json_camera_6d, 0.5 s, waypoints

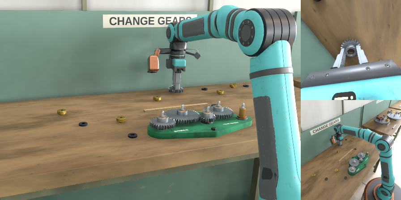R 110 -63 1437, -2 95 30, 15 30 -94, 33. Base. Camera 408, 2 -95 -30
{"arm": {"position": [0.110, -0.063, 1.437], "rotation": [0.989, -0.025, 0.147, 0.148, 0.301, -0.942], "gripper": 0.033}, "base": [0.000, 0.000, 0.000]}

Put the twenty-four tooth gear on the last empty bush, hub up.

{"arm": {"position": [0.171, -0.080, 1.321], "rotation": [0.974, 0.090, -0.208, -0.226, 0.291, -0.930], "gripper": 0.000}, "base": [0.000, 0.000, 0.000]}
